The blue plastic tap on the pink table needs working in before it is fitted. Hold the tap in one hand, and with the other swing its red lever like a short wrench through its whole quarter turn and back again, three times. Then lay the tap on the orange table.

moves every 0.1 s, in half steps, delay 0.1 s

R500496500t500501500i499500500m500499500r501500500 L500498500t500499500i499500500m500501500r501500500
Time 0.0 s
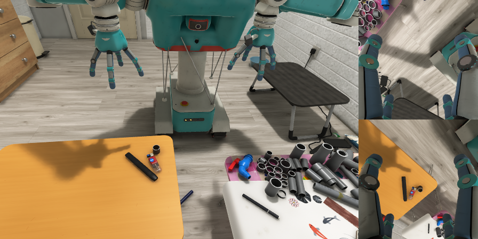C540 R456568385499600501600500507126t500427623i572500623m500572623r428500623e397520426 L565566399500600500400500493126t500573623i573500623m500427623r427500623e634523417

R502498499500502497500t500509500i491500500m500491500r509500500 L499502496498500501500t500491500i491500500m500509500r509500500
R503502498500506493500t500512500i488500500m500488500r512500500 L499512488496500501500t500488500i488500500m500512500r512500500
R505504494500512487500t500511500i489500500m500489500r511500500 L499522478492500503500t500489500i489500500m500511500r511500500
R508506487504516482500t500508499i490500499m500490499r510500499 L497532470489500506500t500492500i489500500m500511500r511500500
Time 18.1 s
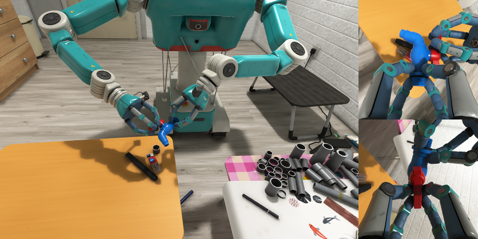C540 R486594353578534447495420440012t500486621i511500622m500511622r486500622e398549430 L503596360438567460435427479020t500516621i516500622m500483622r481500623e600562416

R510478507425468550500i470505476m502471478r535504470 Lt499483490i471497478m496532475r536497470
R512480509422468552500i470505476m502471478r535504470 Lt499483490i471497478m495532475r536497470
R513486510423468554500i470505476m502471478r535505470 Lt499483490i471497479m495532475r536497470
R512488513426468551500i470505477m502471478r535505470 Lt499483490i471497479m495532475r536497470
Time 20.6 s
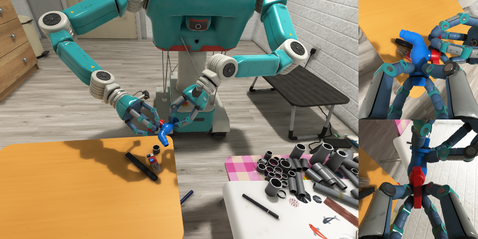C540 R486595353578535448482432429012t500486621i511500622m500511622r486500622e398550430 L503596360438567460435427479020t500517621i516500622m500483622r482500623e600562416

R500498500506502495500i469506474m502472478r534505470 Lt499483491i472497481m495533475r535497471
Ri469506475m502472479r534506470 Lt499483491i472496481m494533475r535497471
Ri469506475m502472479r534506470 Lt499483490i472496481m494532475r535497471
Ri469506475m502472479r534506470 Lt499487493i478498487m498526483r529498480
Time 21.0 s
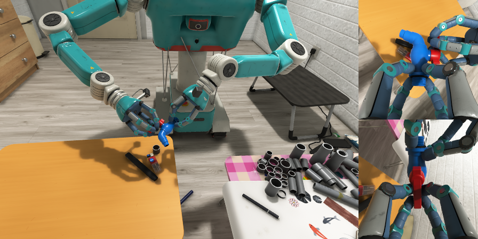C540 R485596353578535448476439424012t500486621i511500621m500511622r486500622e398550430 L503595360438567460435427479020t500517621i516500622m500483622r482500623e600562416

Ri470506475m502472479r534506470 Lt500496498i492499497m498510496r511499495
Ri470506475m502472479r534506470 Lt500501500i501500500m500499500r499500500
Ri470506475m502472478r534506470 Lt500502500i502500500m500498500r498500500
Ri470506475m502472479r534506470 Lt500503500i504500500m500497500r497500500
Ri470506475m502472479r534506470 Lt500504500i504500500m500496500r496500500
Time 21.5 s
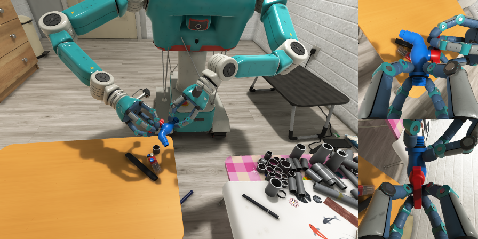C540 R485596353578535448476439424012t500486621i511500621m500511622r486500622e398550430 L503596360438567460435427479024t500519621i518500622m500481623r479500623e600562416

Ri470506476m502472479r534506470 Lt500512501i512500500m500489500r490500500
Ri471507477m502472479r534506470 Lt500513501
R500496503t501515491i473507480m503475482r532506474 Lt500510501
Rt501510494i479508486m503481488r526506481 Lt500502501i504500501
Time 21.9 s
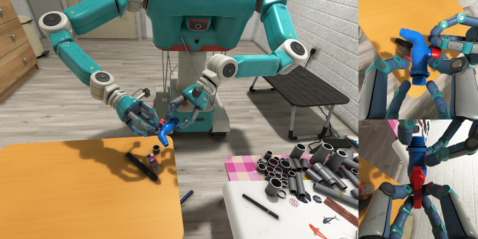C540 R485595353578534448476439424012t500486621i511500621m500511622r486500622e398550430 L503596361438567460435427479045t500531622i528500622m500472623r471500623e600562416

Ri479508486m503481488r526506481 L501494502m500498501
Ri477508484m503479487r527506481 L506488505
Ri477508484m503475483r527506481 L516480511
Ri477508484m503475483r527506481 L525472516
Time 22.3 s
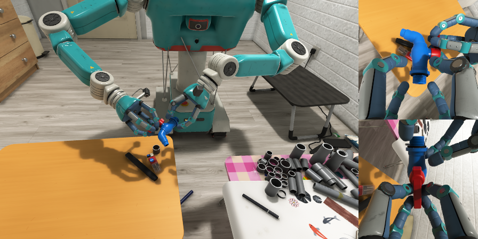C540 R485595353578535448476440424013t500485621i511500622m500511622r486500622e398550430 L504595361438567460435427479048t500531623i531500623m500469623r469500623e601562416

R497498500i477508484m503476483r527506481 L531464521
R482498496i477508484m503478485r527506481e494510512 L535458523
R460498490500502500500i477508484m503478485r527506481e489512521 L537458525
R432500484500502503500i477508484m503477484r527506481e483510528 L533462523
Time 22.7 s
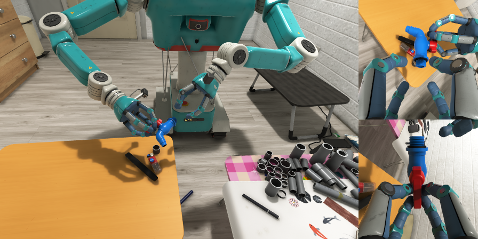C540 R483596352578535448476440424013t500485621i511500622m500511622r486500622e397551431 L511587365438567460435427479048t500531623i531500623m500469623r469500623e608561416

R413502478498502504500i477508484m503477484r527506481e483512531 L529468518
R403510475498504504500i477508484m503477484r527506481e486512528 L521476514
R402516474498504504500i477508484m503477485r527506481 L514480509
R401522475496502505500i477508484m503477485r527506481 L508488507
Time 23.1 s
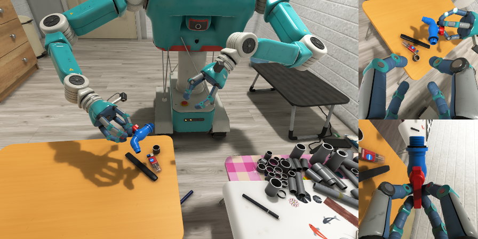C540 R464597347576536446476438425013t500485621i511500622m500511622r486500622e394553437 L516581369438567460435427479048t500531623i531500623m500469623r469500623e615558416

R403532475496502505500t501511494i477508484m503477484r527506481
R406542476498504504500t501511494i477508484m503477484r527506481
R415552477498504504500t501511494i477508484m503477484r527506481
R431558482498504504500t501511494i477508484m503477484r527506481
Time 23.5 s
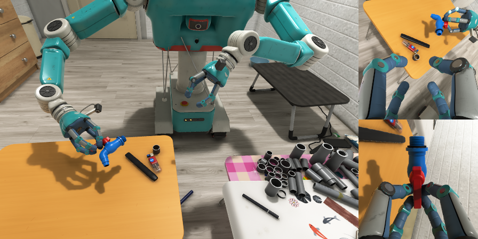C540 R443606342573538444477436427012t500485621i511500622m500511622r486500622e395557439 L517581370438567460435427479048t500531623i531500623m500469623r469500623e616558417

R450562487498504504500t501511494i477508484m503477484r527506481
R470558493t501511494i477508484m503477484r527506481
R488548497t501511494i477508484m503477484r527506481
R497534500t501511494i477508484m503477485r527506481
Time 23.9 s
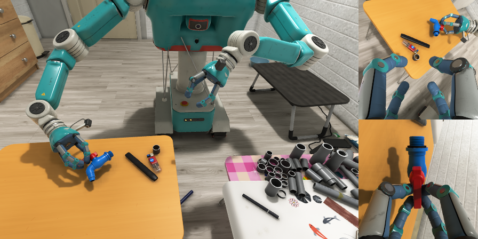C540 R434619339572539442477435428012t500485621i511500622m500511622r486500622e401565435 L517581370438567460435427479048t500531623i531500623m500469623r469500623e616558417

R500522500t501511494i477508484m503477485r527506481
R500514500t501511494i477508484m503477484r527506481
R500508500t501511494i477508484m503477484r527506481
Rt501511494i477508484m503479486r527506481
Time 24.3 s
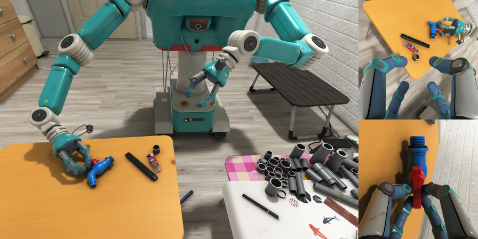C540 R433624339572539442477435428013t500485621i511500621m500511622r486500622e406569433 L517581370438567460435427479048t500531623i531500623m500469623r469500623e616558417

Rt501511494i477508484m503480488r527506481
Rt501512494i477508484m503481488r527506481
Rt501512494i477508484m503480487r527506481
Rt500509496i482503489m502484491r521505487
R498498501t500503498i494502497m501494497r508502496
R497496502t500499500i501500500m500501500r499500500
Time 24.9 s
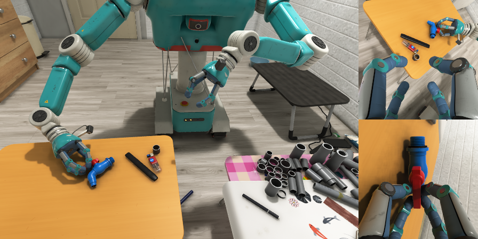C540 R433625339572539442477435428013t500485622i511500621m500511622r486500622e406569433 L517581370438567460435427479048t500531623i531500623m500469623r469500623e616558417

R497494502t500498500i502500500m500502500r498500500
R498494504t500497500i503500500m500503500r498500500
R495496506t500496500i504500500m500504500r497500500
R487494510t500492500i511500500m500511500r493500499
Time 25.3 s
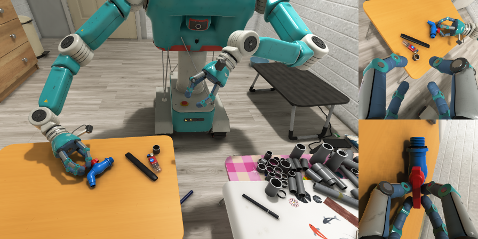C540 R433625340571539442477435428018t500482622i513500622m500513622r482500623e406569433 L517581370438567460435427479048t500531623i531500623m500469623r469500623e616558417

R477490520t500492501i511500501m500513501r492500500
R468482527t500496501i508500501m500509501r495500500
R460468533t500500501m500504501
R458452534
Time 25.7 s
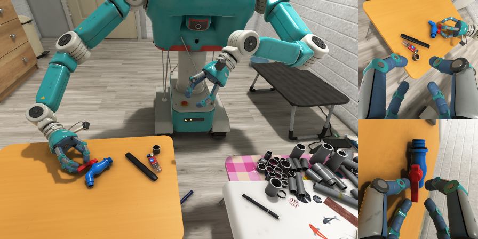C540 R428623343571539442477435428037t500474623i523500622m500524623r475500623e402568437 L517581370438567460435427479048t500531623i531500623m500469623r469500623e616558417

R463440531t500501500 L500496500499500498500
R471434525
R479436519
R485444514
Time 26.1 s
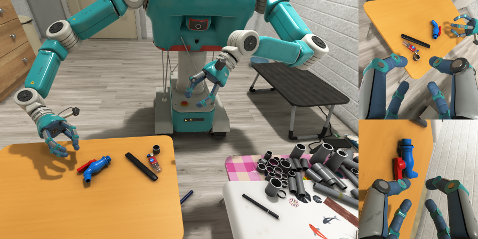C540 R420612350571539442477435428037t500475623i524500623m500525623r475500623e392559445 L517580369438567460435427479048t500531623i531500623m500469623r469500623e616558416

R490456507
R494468505
R498482504
hold
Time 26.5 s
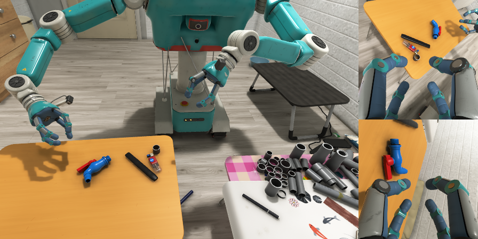C540 R418603352571539442476435428037t500475623i524500623m500525623r475500623e387552449 L517581369438567460435427479048t500531623i531500623m500469623r469500623e616558416

hold
hold
hold
hold
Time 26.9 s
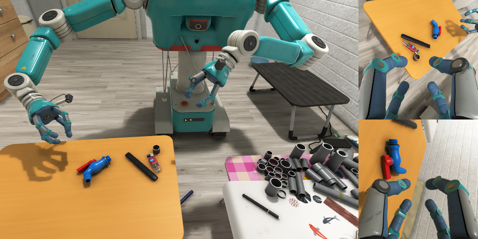C540 R418602352571539442476435428037t500475623i524500623m500525623r475500623e387552449 L517581369438567460435427479048t500531623i531500623m500469623r469500623e616558416

hold
hold
hold
hold
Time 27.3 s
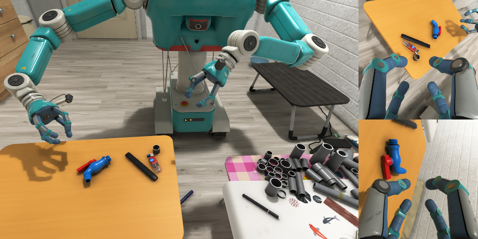C540 R418602352571539442476435428037t500475623i524500623m500525623r475500623e387552449 L517581369438567460435427479048t500531623i531500623m500469623r469500623e616558416

done
